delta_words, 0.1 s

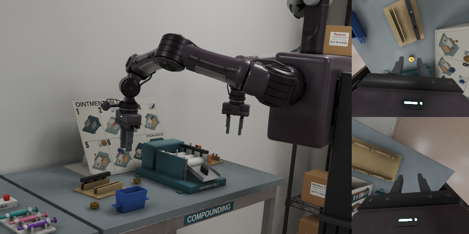R 277 398 2066, 0 100 0, 97 0 -24, 40. L -142 405 1684, 0 100 0, -48 0 88, 36. Base. Camera 549, 1 17 99, 100 -8 0

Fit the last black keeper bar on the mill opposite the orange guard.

R right 0 L left 52 down 13 near 27 ccw 14 B500500500
